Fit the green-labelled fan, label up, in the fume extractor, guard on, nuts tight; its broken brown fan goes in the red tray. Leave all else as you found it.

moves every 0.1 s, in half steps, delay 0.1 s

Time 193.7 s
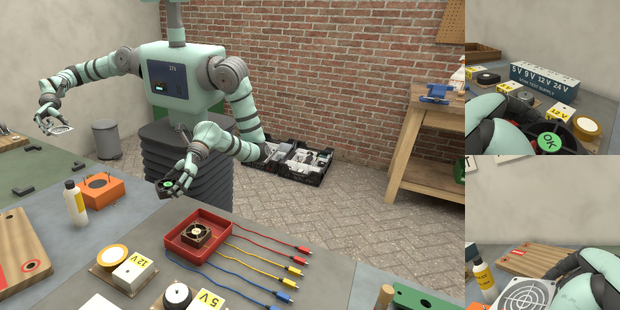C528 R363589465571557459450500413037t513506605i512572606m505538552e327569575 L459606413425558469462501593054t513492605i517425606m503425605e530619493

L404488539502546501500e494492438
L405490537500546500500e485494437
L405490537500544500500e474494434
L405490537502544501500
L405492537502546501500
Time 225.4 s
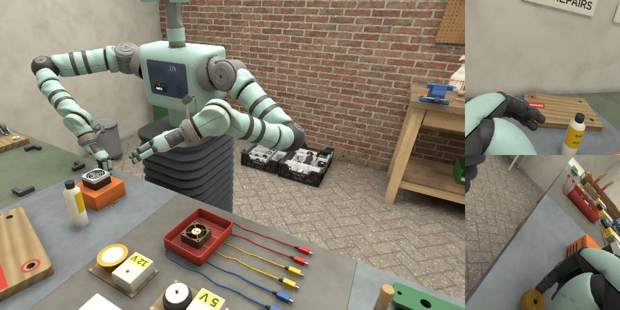C528 R392633470500600500577500436016t513519605i513559606m505536562e327552528 L449582415429558541550500587073t513504605i518418606m504418605e550586453

hold
Rt500502500i500498500
R499496502t500504498i501495498
R499490502t500510497i501490497m500500498
R501484503t501513496i502487496m500500497
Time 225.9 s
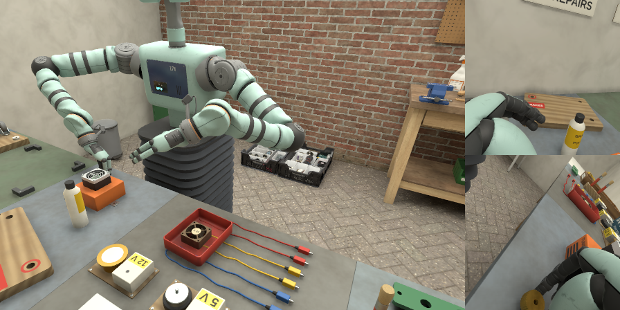C528 R392633470500600500577500436012t513522605i513556606m505536562e327552528 L449582415429558541550500587073t513504605i518418606m504418605e550586453

R502472501500498500500
R500460500500494500500t501513497i502487496m500500497
R499452497500482500500m500500497
R501448491502466501500e506456484
R499444483502448501500m500500497e508486484
